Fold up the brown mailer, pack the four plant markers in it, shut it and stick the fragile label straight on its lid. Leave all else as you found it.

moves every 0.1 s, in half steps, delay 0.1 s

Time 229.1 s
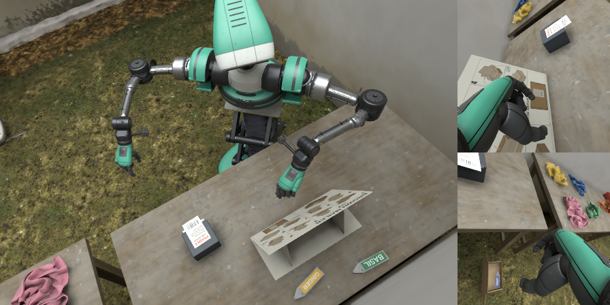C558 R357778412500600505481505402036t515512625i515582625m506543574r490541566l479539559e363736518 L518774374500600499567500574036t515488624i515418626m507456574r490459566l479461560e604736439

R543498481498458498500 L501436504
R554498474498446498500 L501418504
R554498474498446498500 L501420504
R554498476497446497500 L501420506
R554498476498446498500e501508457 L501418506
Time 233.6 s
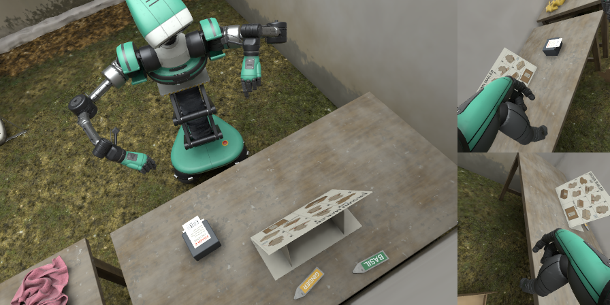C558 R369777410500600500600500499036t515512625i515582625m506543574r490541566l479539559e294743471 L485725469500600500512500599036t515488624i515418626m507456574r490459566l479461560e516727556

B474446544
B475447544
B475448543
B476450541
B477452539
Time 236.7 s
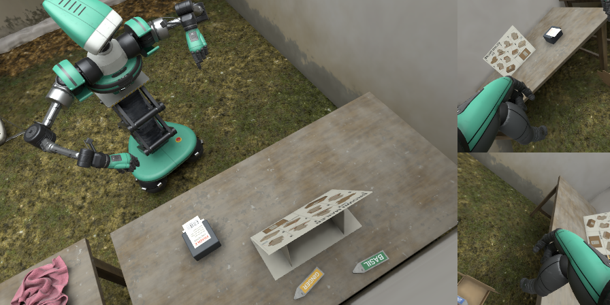C558 R351779411500600500591500541036t515512625i515582625m506543574r490541566l479539559e259746437 L433727513500600500470500595036t515488624i515418626m507456574r490459566l479461560e429730603

R502546500502500502500e507568492 L503546497e514562481
R502554500e505574493 L503554497e515570483
R500560500e505576493 L502558498502500500500e515570484
R500552498e503570493 L500552500e515564484
R500546500e502564491 L500544500e515562483
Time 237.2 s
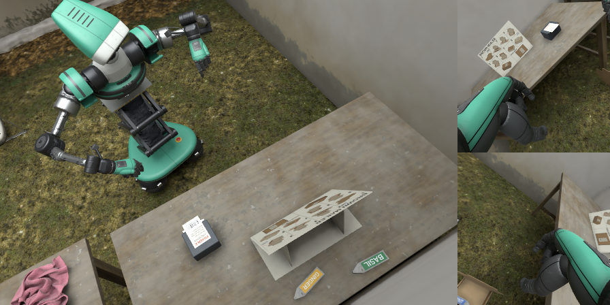C558 R352793411500600501591500540036t515512625i515582625m506543574r490541566l479539559e260764436 L434740512499600501470499595036t515488624i515418626m507456574r490459566l479461560e432747599

R500542500e502562491 L500544500500500502500e515562483
R500544500e502562491 L500546498e515560483
R500542500e502560491 L500542500e515558483
R500544500500500502500e502558491 L500542500e515558483
R500540500e504556491 L500540500e515558483
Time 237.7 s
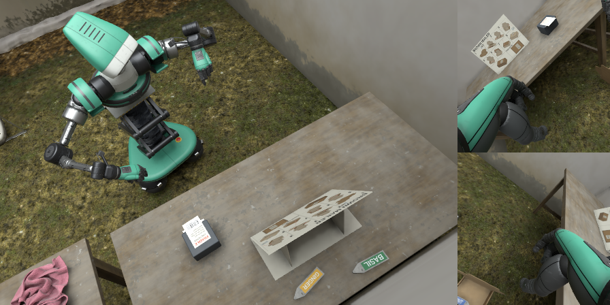C558 R352804410500600501592500540036t515512625i515582625m506543574r490541566l479539559e260780433 L434751512499600501470499595036t515488624i515418626m507456574r490459566l479461560e436762595

R500538500e502556491 L500538500e514554481
R500540502e500556492 L498538500e514554481
R498538500e500556490 L498538500e516554480
R498540500e502560489 L500540500e517560476
R500540500e504562489 L500542500e519562475
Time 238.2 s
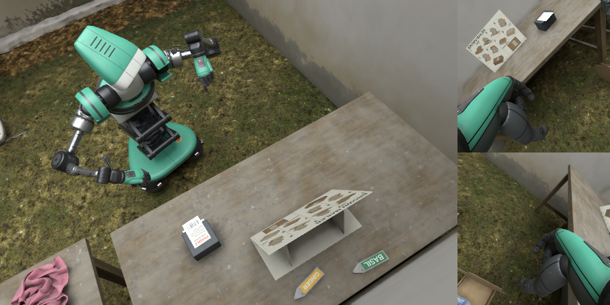C558 R352814410499600501592501540036t515512625i515582625m506543574r490541566l479539559e261794431 L434762512499600501470499595036t515488624i515418626m507456574r490459566l479461560e440777590

R500542502e504564489 L498540500e519562473
R500538500e504566489 L497538503e518560472
R498534500500500498500e506566489 L497534505500500500500e520558469
R498524500e508564488 L497528505e522554460
R498514502e510550490 L497516503498500498500e517540466
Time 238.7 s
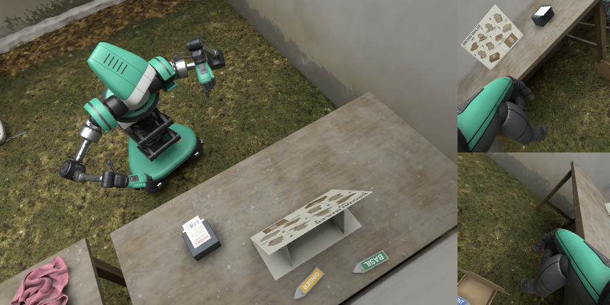C558 R352824411500600500591500540036t515512625i515582625m506543574r490541566l479539559e262811428 L434772512499600500470499595036t515488624i515418626m507456574r490459566l479461560e445792582

R498502502e509528494 L497502503e509518478
R498494502498500498500e504508499
L497498503
hold
hold
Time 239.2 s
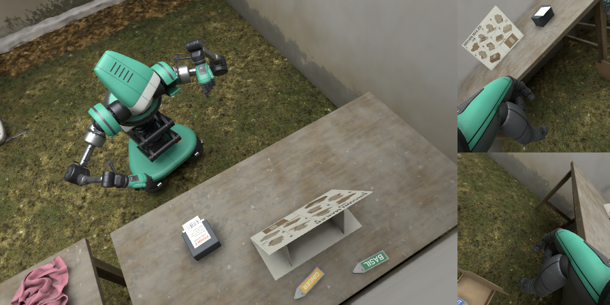C558 R351824411501600499592500540036t515512625i515582625m506543574r490541566l479539559e262814428 L433772513500600499470501595036t515488624i515418626m507456574r490459566l479461560e446794579

hold
Rt500498500i500503500m500500503
Rt500491501i503510501m499504521
Rt500483500i505515501m498526543
Rt500480498i506519498m499550544
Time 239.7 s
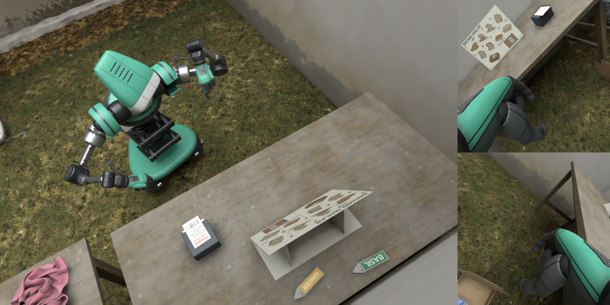C558 R351825411500600499592500540046t515506625i517589626m506544588r490541566l479539559e263814428 L433773513500600500470500595036t515488624i515418626m507456574r490459566l479461560e446794579

Rt500485498i506513498m501557528
Rm502534508
Rm501518500
hold
hold
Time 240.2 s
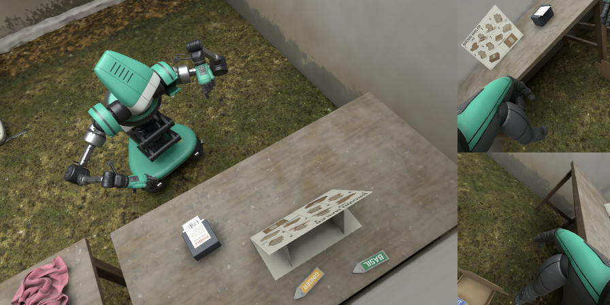C558 R351825411500600499592500540096t515488623i524606624m506604625r490541566l479539559e263814428 L433773513500600500470500595036t515488624i515418626m507456574r490459566l479461560e446794579

hold
R499554506t500507501i500497501m500496500
R496606511502500500500t500513501i500492501m500490500
R495636513502500502500t500515501i500489501m500487500
R494632511t500513500i500488500m500487500
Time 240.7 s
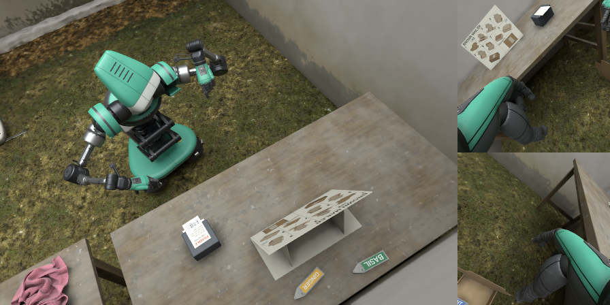C558 R351839412500600500592500540087t515498624i524599626m506599625r490541566l479539559e257817431 L433773513500600500470500595036t515488624i515418626m507456574r490459566l479461560e446794579

R497634513t500513500i500489499m500487500
R497632513t500507500i500489500m500488500
R496628511t500506500i500495500m500495500
R496622509500500500500i500494500m500496500
R499616506t500504500i500499500m500499500e506534517
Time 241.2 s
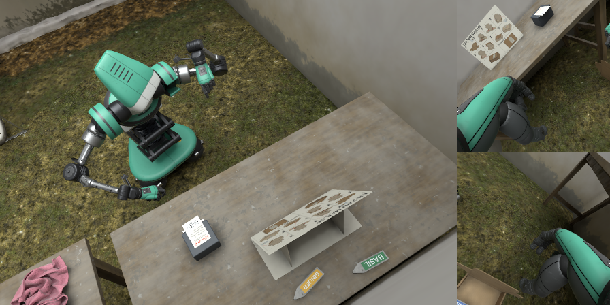C558 R350872415499600500592500540057t515512624i524584625m506583625r490541566l479539559e254825437 L433773513500600500470500595036t515488624i515418626m507456574r490459566l479461560e446794579

R500610502t500512499i500495500m500495500r500500498l500500498
R500606500t500501500i500499500m500499500r500499500l500500501
R498608502t500497500i500499500r500500501l500500501
R498610502
R500602502
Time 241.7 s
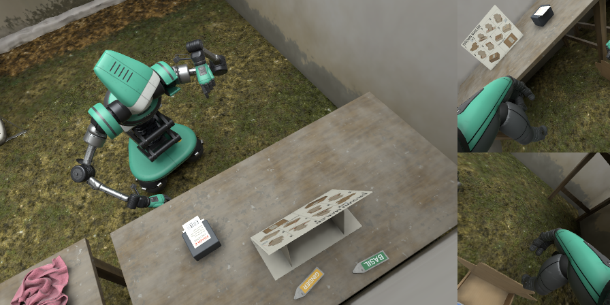C558 R350901415499600501592501540050t515515624i524581625m506580625r490540566l478539560e259836442 L433773513500600500470500595036t515488624i515418626m507456574r490459566l479461560e446794580

R500564502
R500522500
hold
hold
R496534499500502500500t500503500i500497500m500498500
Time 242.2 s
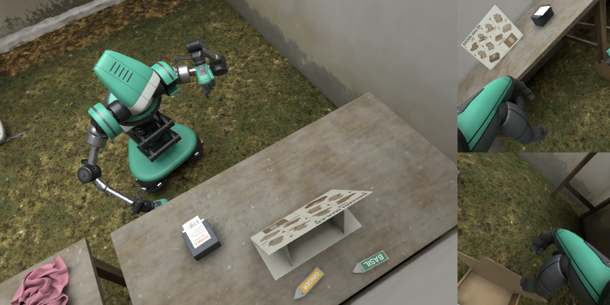C558 R350912415499600501592501540052t515514624i524581625m506581625r490541566l478539560e261839443 L433773513500600500470500595036t515488624i515418626m507456574r490459566l479461560e446794580

R491568496t500505500i500495500m500495500
R491584496i500495500
R495574495500502498500t500504500i500495500m500495500
R498568498t499500500i500499500m501500500
R498564500t500508499i500496499m500496499r500500498l500500499
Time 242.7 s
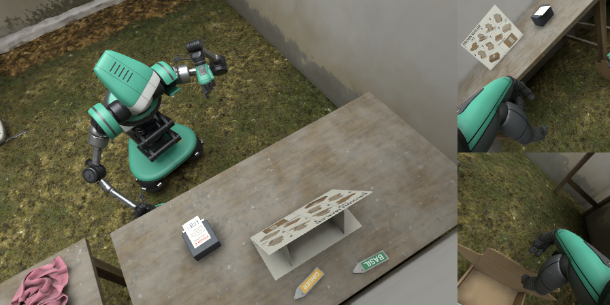C558 R348928415500600501592500539041t515519624i524574625m506575625r490541566l478539560e268847447 L433773513500600500470500595036t515488624i515418626m507456574r490459566l479461560e446794580

R500560500t500501500i500498500m500498500r500499500l501500500
R500556500t501505500i500497500m500497500r500500499l500500499
R500536502t501513498i499493499m500494499r500500498l500500498
Rt500499500i500501500m500500501r500500501l500499500
Rr500500501l500500501
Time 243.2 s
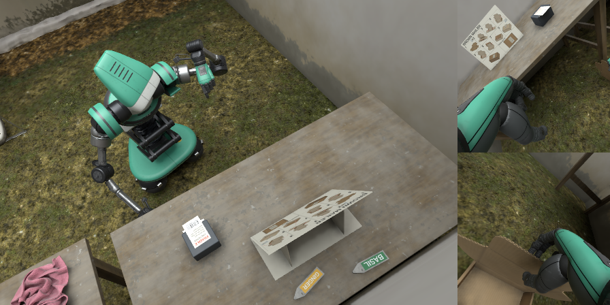C558 R348941415500600501592500539025t516529623i523568625m506570624r490540564l478539558e274851449 L433773513500600500470500595036t515488624i515418626m507456574r490459566l479461560e446794580

Rm500503501
Rt500501501i500498501m500497500
Rt500504500i500496500m500494499
Rt500505500i500495500m500495500
Rt500505500i500494500m500495500
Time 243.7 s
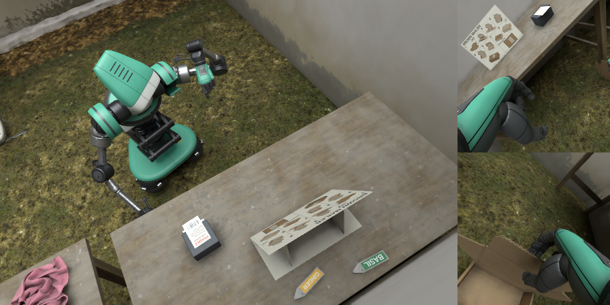C558 R348941415500600501592500539029t515525624i524569625m506568625r490540566l478539560e274851449 L433773513500600500470500595036t515488624i515418626m507456574r490459566l479461560e446794580

Ri500495500m500496500
Rt500504500i500495500m500495500
Rt500504500i500494500m500495500
Rt500504500i500495500m500495500
Rt500504500i500494500m500495500
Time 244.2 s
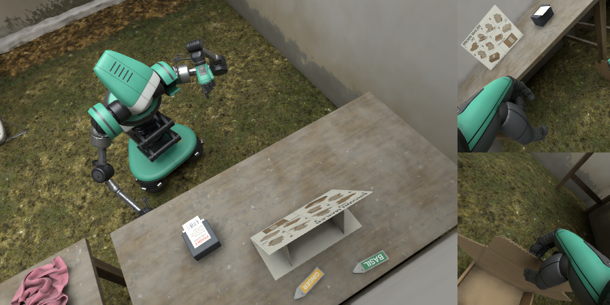C558 R348941415500600501592500539015t515531624i524561626m506561625r490540566l478539560e274851449 L433773513500600500470500595036t515488624i515418626m507456574r490459566l479461560e446794580

Rt500504500i500494500m500495500
Rt500504500i500494500m500495500
Rt499505500i500494500m500495500
Rt499505500m500495500
Rt500505500i500497499
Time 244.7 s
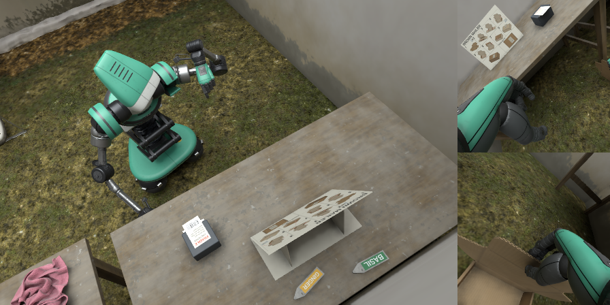C558 R348941415500600501592500539002t515537625i524553626m506554626r490540566l478539560e274851449 L433773513500600500470500595036t515488624i515418626m507456574r490459566l479461560e446794580

Rt501507498i499495498m500497498
Rt502518492i497490496m499492495r500500497l501500498
Rt503528486i496485493m499487492
Rt504529485i495484493m499486492r500500497l501500497
Rt504530486i495484493m498486492r500500497
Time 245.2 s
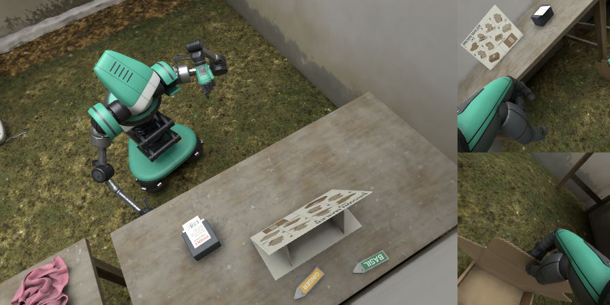C558 R348941415500600501592500539000t516539624i525551626m507552625r490540563l479539557e274851449 L433773513500600500470500595036t515488624i515418626m507456574r490459566l479461560e446794580

Rr500500497l501500498
Rt505529486i498483492r500500497l500500498
Rr500500497l500500498
hold
R498498500r500501497l500501498
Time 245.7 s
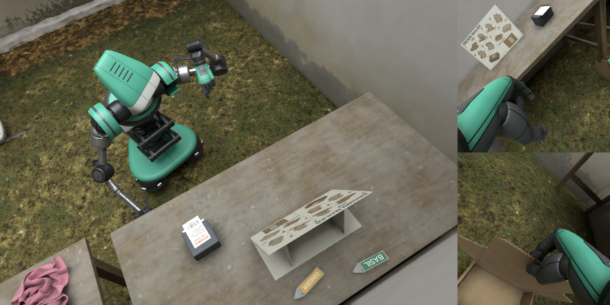C558 R348941415500600501592500539000t515539624i521551626m505552625r490540559l479539554e274851449 L433773513500600500470500595036t515488624i515418626m507456574r490459566l479461560e446794580

R491486496500500498500
R482474494501500496500
R476466491503500495500t504529486i498484493r499501499l500501498
R476466493503500495500
R476466491503500495500e465480491
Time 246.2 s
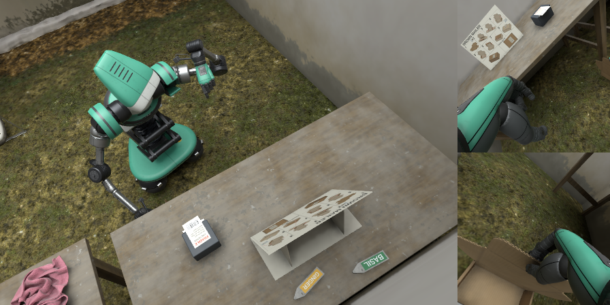C558 R344935413503600502592497539000t516539624i527550625m506551625r490541557l478541551e268848449 L433773513500600500470500595036t515488624i515418626m507456574r490459566l479461560e446794580

R474466491503500493500t502530485i493487494r500502499l500501499
R472466492503500493500
R472468492503500493500
R472470492503500495500
R469470490503500495500
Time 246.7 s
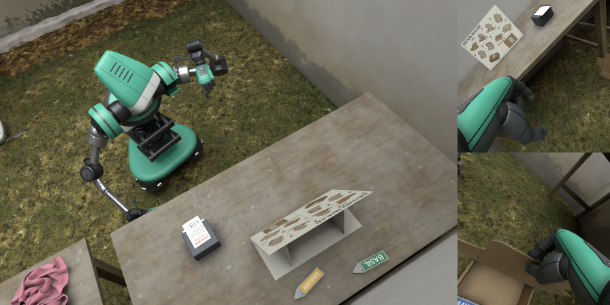C558 R337928411508600504592491538000t515539624i525550625m506551625r490543556l478542550e260844448 L433773513500600500470500595036t515488624i515418626m507456574r490459566l479461560e446794579

R467472491505500495500
R467472491505500493500
R467476491503500493500
R465478491503500495500
R463478490503500495500
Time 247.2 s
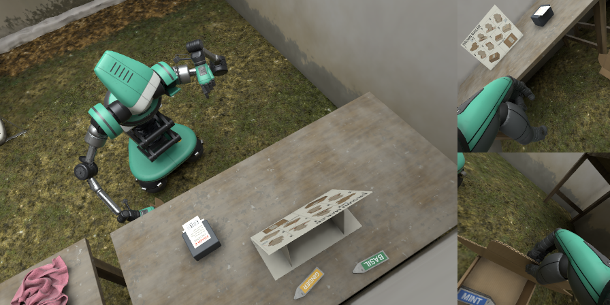C558 R329921409514599507591485538000t515539624i525550626m506551625r490543556l478542550e253840449 L433773513500600500470500595036t515488624i515418626m507456574r490459566l479461560e446794579

R463478490503500495500
R463480491503500495500i495486494
R463480491503500495500
R463478491503500495500
R464476493501500496500
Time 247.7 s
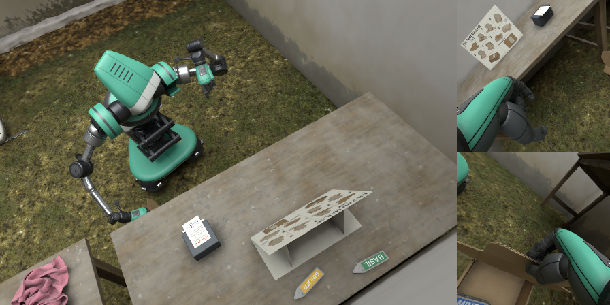C558 R320916407519598509590479538000t515538624i527548625m506551625r490543556l478542550e248836450 L433773512500600500470500595036t515488624i515418626m507456574r490459566l479461560e446794579

R471470496501500496500
R477466499
R484460501503500497500
R486462503e481470496
R492474502e489478496
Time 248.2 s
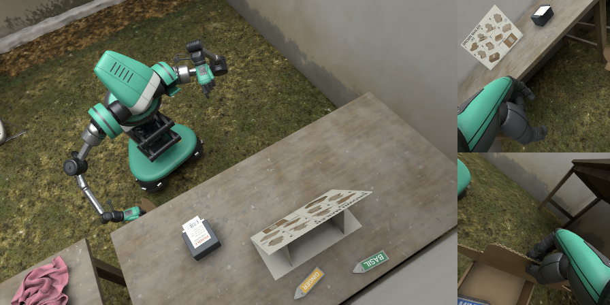C558 R315908407522597510590476537000t515538624i527549625m506551625r490543556l478542550e243830451 L433773513500600500470500595036t515488624i515418626m507456574r490459566l479461560e446794579

R496488501e495490497
Ri493487494e500500498
L500500502
R504496501 L501500504
R523488511500504500500t504531484i492487493 L503512514500498500500e491500535
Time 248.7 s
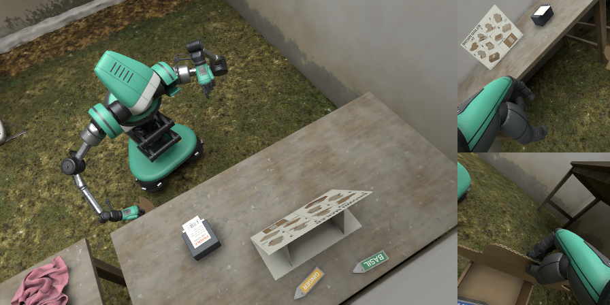C558 R314907407522597510590476537000t515538624i527548625m506551625r490543556l478542550e242829451 L433773513500600500470500595036t515488624i515418626m507456574r490459566l479461560e446794580

R547478521500510500500 L505528522500494500500e482500567
R559472526500512500500 L508534529500492500500e472494588
R561472528500512500500 L508536529500492500500e465494593
R561472526500514500500 L510536528500492500500e458488589
R560470524500514500500 L508536529500492500500
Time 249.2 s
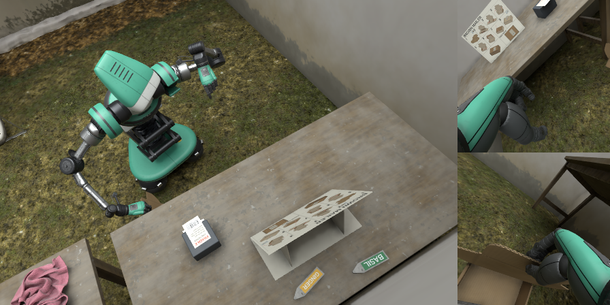C558 R328902412522597508593476528000t515538624i527548625m506551625r490543556l478542550e241826450 L435782519500600500464500593036t515488624i515418626m507456574r490459566l479461560e439793600

R560470524500514498500 L508534529500494500500
R559470526500514498500e503486487 L508534529500494500500
R557468527500516500500t505532485i492486493 L508534529500492498500
R555466527498516500500 L508534529498492498500
R555466529498518500500 L508534529498492500500
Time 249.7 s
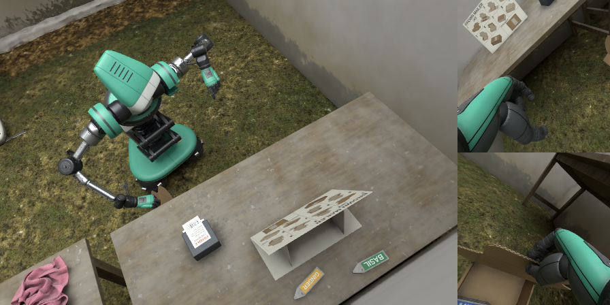C558 R344894418523597505596476516000t515538624i525549625m506551625r490543556l478542550e242823447 L437791525500600500458500591036t515488624i515418626m507456574r490459566l479461560e420782622

R553468529500520500500 L508536529500492500500
R551466528500522500500 L508536529500492500500
R551464530500522500500 L508534529500494500500
R549462530500522500500 L508534527500494500500
R547462531500522500500 L508536527500492500500
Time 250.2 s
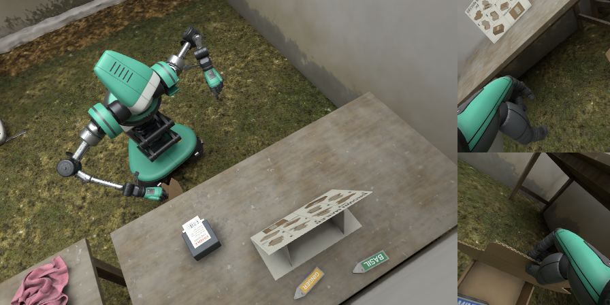C558 R357886425523597500597477499000t515538624i525549625m506551625r490543556l478542550e245821443 L440800532500600500453500588036t515488624i515418626m507456574r490459566l479461560e406778631

R545462529500524500500 L508536527500492500500
R545462527500524500500 L508534529500492500500
R543462528500524500500 L508536529502492500500
R543462528498524500500 L508534527502492500500e466504511
R543462528498524500500 L504520518
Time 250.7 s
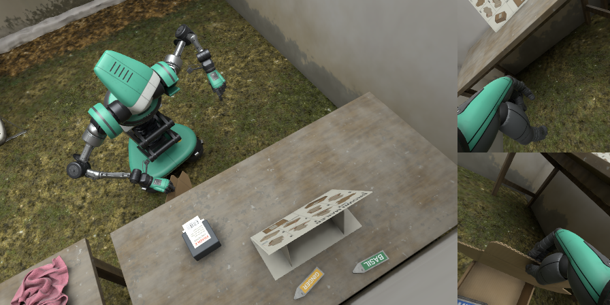C558 R369878432523597496595477479000t515538624i525549625m506551625r490543556l478542550e250836449 L442809539500600501446499584036t515488624i515418626m507456574r490459566l479461560e396778635

R543462528500524500500
R543460528500524500500
R543462528498524500500
R543462528498522500500
R543462530498522500500 L500500500
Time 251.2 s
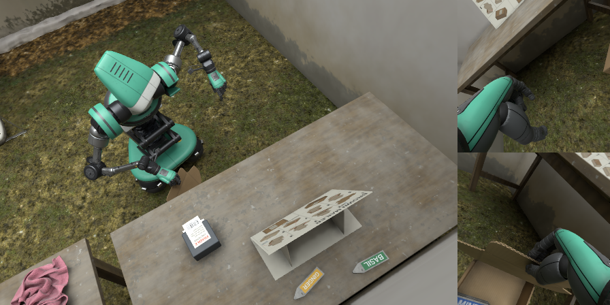C558 R380869439521597491588477460000t515538624i525549625m506551625r490543556l478542550e266852454 L442810540500600501446499584036t515488624i515418626m507456574r490459566l479461560e395778635

R543462530500522500500
R543462530500524500500
R543464528500524500500
R543464528498522500500
R543462528498522500500t505532484i494483492
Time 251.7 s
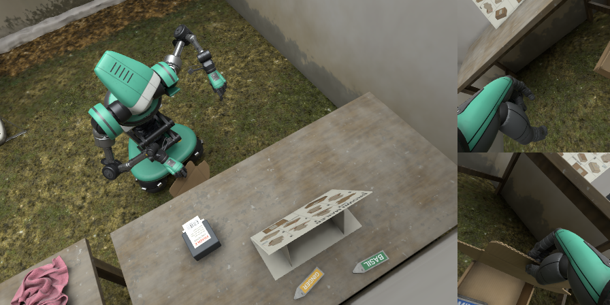C558 R391860445519597487578477442000t515538624i525549625m506551625r490543556l478542550e288860459 L442810540500600501446499584036t515488624i515418626m507456574r490459566l479461560e395778635

R543462530500522500500
R543462530500524500500
R539464528500522500500i497484492m499488493
R525474519498514500500
Rm498490495
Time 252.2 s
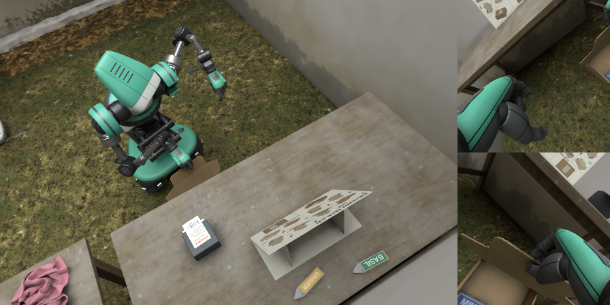C558 R401852452516597483566477429000t516538624i522550625m508550624r490543556l478542550e308860463 L442810540500600501446499584036t515488624i515418626m507456574r490459566l479461560e395778635

Rt504532484i497485493m497492496
hold
R500496500i495483492m500488493
R500488500i491484492e499494513 L498490502498500498500e497488503
R500474500m499484490e497482525 L497478503e493470506
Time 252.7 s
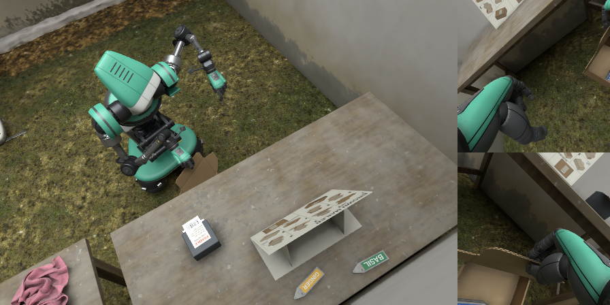C558 R401852452516597483566477429000t514538624i524549625m503551625r490543556l478542550e308860464 L442810540500600500446500584036t515488624i515418626m507456574r490459566l479461560e394778635

R498458502500500498500i495484492m502485490e495466532 L497462503e495450507
R498450502m501487492e493454532 L497454503e502438508
R500442500500500498500m499489494e493446532 L498446502500500498500e504434507
R500438500e497442531 L498442500e504434509
R498444502i496484492m498491495e494442528 L498448500e506438507
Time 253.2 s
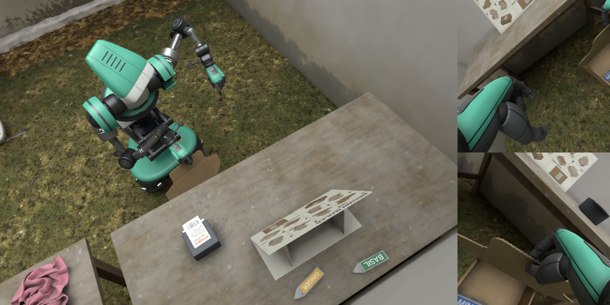C558 R401838452517597482566475429000t516538624i523550625m509550624r490543556l478542550e307848472 L442798540501600500446501584036t515488624i515418626m507456574r490459566l479461560e394763637

R498454502e491444522 L498454500e508440507
R500454500e490444521 L500456500e506442507
R500458500e490444519 L500458500e506444507
R500454500e490444519 L500458500e508446507
R498458500e490444519 L498460500e508448507
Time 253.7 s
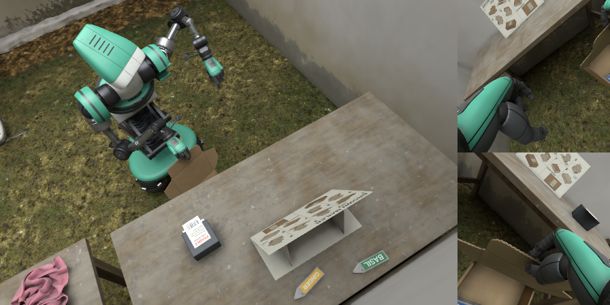C558 R401827452517597482566476429000t516539624i524550625m509551625r490543556l478542550e305834477 L442786540501600500446501584036t515488624i515418626m507456574r490459566l479461560e397748639

R498454502e490444519 L498456500e508448507
R500456502e492444518 L500456500e507446505
R500454500e494444518 L500456500e507448505
R500458500e494446518 L500460500e507450505
R498458500e494446518 L500460500e507452505
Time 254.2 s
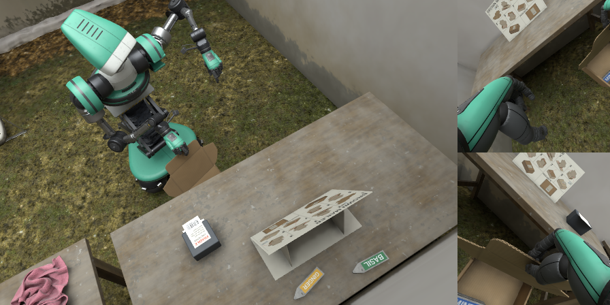C558 R401817452517597482566475429000t516539624i524550625m509551625r490543556l478542550e303820482 L442775540501600500446501584036t515488624i515418626m507456574r490459566l479461560e399735640

R498458500e494446518 L500458500500500500500e507452503
R498456500e496446519 L500458500e507452503
R500458502e498448521 L500458500e507452503
R500460500e499448523 L500462500500500500500e506454501
R500470500500500502500e495450524 L500470498e506454501
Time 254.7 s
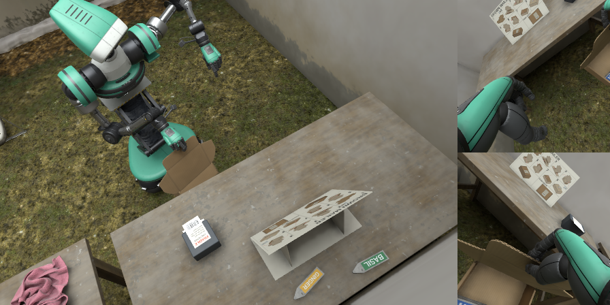C558 R401807452517597482566476429000t516539624i524550625m509551625r490543556l478542550e302807487 L442765540500600500446500584036t515488624i515418626m507456574r490459566l479461560e401723640

R500480500e494460522 L500482498e506460499
Ri495485493e498480519 L500492500500500502500e504476499
L500500500e502492498
L502500500500500500500
Rt504533483i492486493m496488493
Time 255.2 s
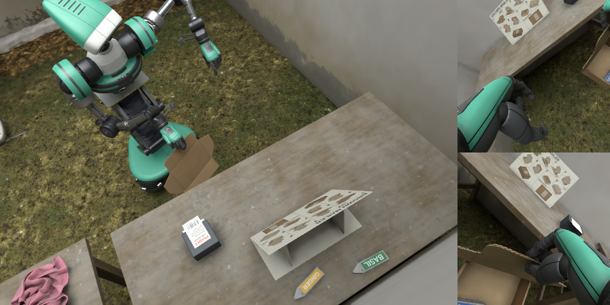C558 R401805452516597483567477429000t516539624i527548625m509553625r490543556l478542550e301802491 L442764540499600500446499584036t515488624i515418626m507456574r490459566l479461560e401718640

L498494500
R499492504m497486492
R496474511502502500500t507532484i495486494m500485493e503494483
R492454518502506500500e506486462
R488440521500508500500e509480447
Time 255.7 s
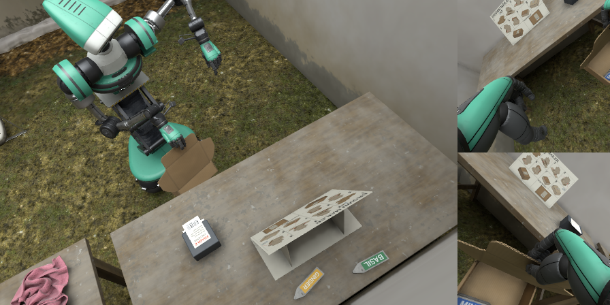C558 R400801454516597483565476428000t516538624i527549625m502551625r490543556l478542550e302800487 L442763540500600500446500584036t515488624i515418626m507456574r490459566l479461560e401718640

R489438523500508500500t505533483i492485492m502487492e515476444
R490436521500506500500e520468442
R491430516500504500500e525462444
R494424511500504500500i497485493m498491494e531454442
R496422509i498485493m497493496e535446441
